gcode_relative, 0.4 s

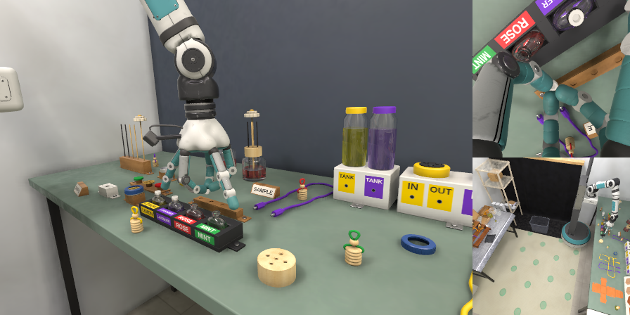R 395 -344 67, 0 0 -100, 100 0 0, 7, tips 0 -11 133, 99 -33 139, 8 10 133, -7 9 133, -105 -34 136. Base. Camera 50 -743 249, 72 66 -21, 66 -75 -5

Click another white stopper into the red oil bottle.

G91 G1 X-34.1 Y-4.9 Z2.3 A0.0 B0.0 C0.0 S0.0
M100 (index) -1.7 1.0 0.8
M100 (middle) -0.1 -1.2 -0.3
M100 (little) 1.2 0.2 0.8
